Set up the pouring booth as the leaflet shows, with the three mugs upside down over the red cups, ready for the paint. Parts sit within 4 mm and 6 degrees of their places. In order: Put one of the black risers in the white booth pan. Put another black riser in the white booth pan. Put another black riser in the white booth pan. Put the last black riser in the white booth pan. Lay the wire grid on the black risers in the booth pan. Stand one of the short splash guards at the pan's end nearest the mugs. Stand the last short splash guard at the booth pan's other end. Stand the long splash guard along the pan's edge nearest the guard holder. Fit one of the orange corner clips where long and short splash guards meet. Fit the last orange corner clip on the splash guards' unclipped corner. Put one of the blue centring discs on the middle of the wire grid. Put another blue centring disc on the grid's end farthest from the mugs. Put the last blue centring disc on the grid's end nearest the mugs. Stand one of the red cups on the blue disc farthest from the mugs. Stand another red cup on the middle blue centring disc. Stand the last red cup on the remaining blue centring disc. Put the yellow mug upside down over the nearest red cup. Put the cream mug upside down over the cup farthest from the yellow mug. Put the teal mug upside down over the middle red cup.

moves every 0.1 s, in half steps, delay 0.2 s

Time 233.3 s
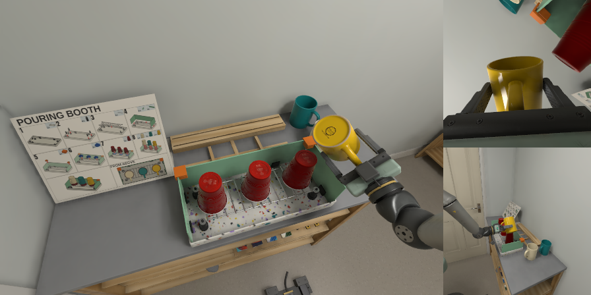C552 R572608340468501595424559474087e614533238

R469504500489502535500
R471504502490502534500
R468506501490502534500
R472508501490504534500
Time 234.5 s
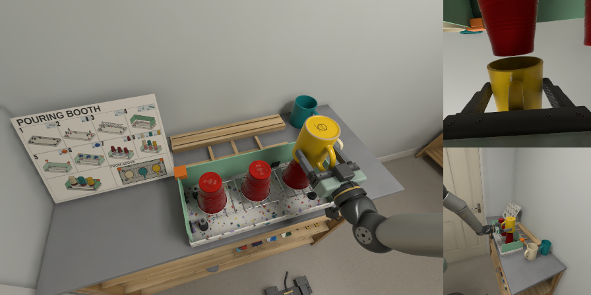C552 R559614341472500596404500472087e614539249

R500500500
R500510500
R500524500501502502500
R500540500
R500552500
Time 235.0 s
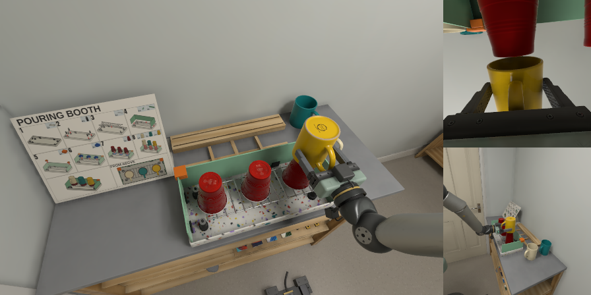C552 R559615341472500596404500472087e614541252

R500558500e506544552
R500558500
R502548499
R500538500
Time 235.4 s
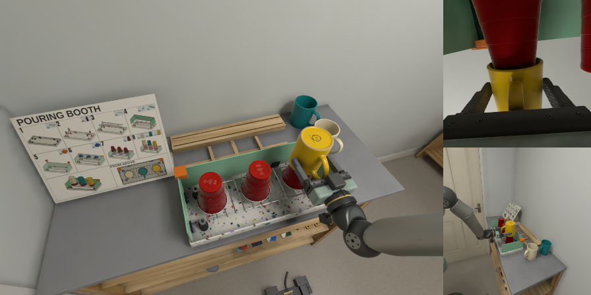C552 R559627341473500596404499473087e614550263

R500526500
R500516500
R500508500
R500508500
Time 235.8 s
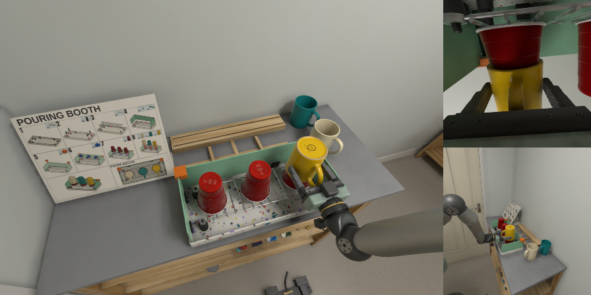C552 R559635341473500596404499473087e614555267

hold
hold
hold
hold
